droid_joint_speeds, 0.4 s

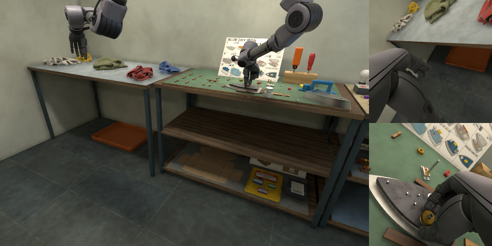R joints -44 6 105 -38 -51 86, 170 -381 835, 0 0 -100, 51 -86 0, 30, tips 15 25 124, 22 69 125, 5 69 125, -11 40 66, -27 38 59. L joints 21 21 80 23 -65 -4, 592 425 984, 0 0 -100, -100 0 0, 96, tips 15 12 123, 26 -105 124, 5 -106 125, -16 -106 122, -40 -102 103. Torso joints 611. Base. Camera -694 491 1141, 80 -43 -43, -47 -88 1

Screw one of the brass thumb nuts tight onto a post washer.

[-0.28, 0.54, 0.01, 0.79, 1.08, -1.48, 0.69, 0.000, 0.000, 0.000, 0.000, 0.000, 0.000, 0.000, 0.000, 0.000, 0.000, 0.000, 0.000, 0.000, 0.000, 0.000, 0.00, 0.00, 0.00, 0.00, 0.00, 0.00, 0.00, 0.000, 0.000, 0.000, 0.000, 0.000, 0.000, 0.000, 0.000, 0.000, 0.000, 0.000, 0.000, 0.000, 0.000, 0.000, 0.000, 0.000, 0.000, 0.000]
